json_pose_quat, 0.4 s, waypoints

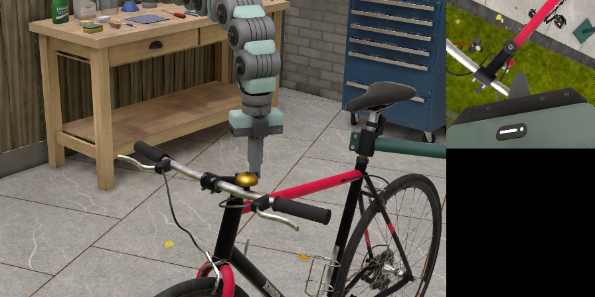R 737 -69 1086, 0 0 -100, 56 83 0, 0. Base. Camera 1726 -1243 1736, -63 69 -36, 73 68 1
{"arm": {"position": [0.737, -0.069, 1.086], "rotation": [0.001, -0.291, -0.957, 0.000], "gripper": 0.000}, "base": [0.000, 0.000, 0.000]}

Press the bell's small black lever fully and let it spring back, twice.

{"arm": {"position": [0.740, -0.071, 1.088]}}
